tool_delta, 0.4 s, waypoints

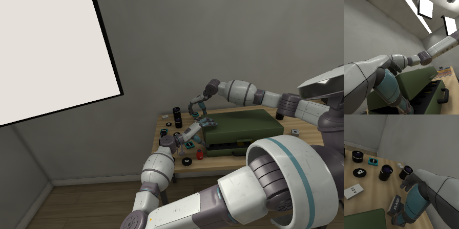R 92 717 1183, -1 100 -1, -78 0 63, 90, tips 21 2 153, 34 113 155, 9 113 155. L 128 671 868, 82 52 23, -42 82 -39, 111, tips 21 8 153, 30 -123 155, 6 -123 154. Base. Camera 1601, -7 51 86, 99 14 0

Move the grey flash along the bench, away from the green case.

R498499504500500500501t500499500i500501500m500499499 L501499501500500500485t502495501i500500500m500500500 B500500500
